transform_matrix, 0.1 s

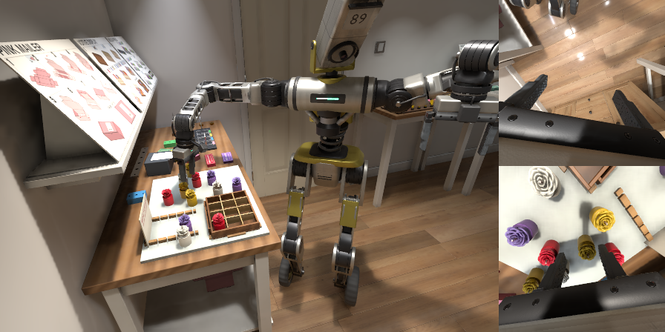R 346 -476 110, 7 -9 -99, 100 7 6, 54. L 330 331 303, 0 0 -100, 0 100 0, 110. Base. Camera 1065 116 597, -81 -37 -46, -38 92 -7
right matrix: -0.064 0.996 0.069 0.346 0.994 0.070 -0.089 -0.476 -0.093 0.062 -0.994 0.110; gripper: 0.054
left matrix: -1.000 -0.001 0.000 0.330 -0.001 1.000 -0.001 0.331 0.000 -0.001 -1.000 0.303; gripper: 0.110
base: 0.000 0.000 0.000

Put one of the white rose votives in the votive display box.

right matrix: 0.052 0.998 0.031 0.314 0.998 -0.051 -0.042 -0.519 -0.040 0.033 -0.999 0.107
left matrix: -1.000 -0.001 0.000 0.330 -0.001 1.000 0.000 0.331 0.000 0.000 -1.000 0.303
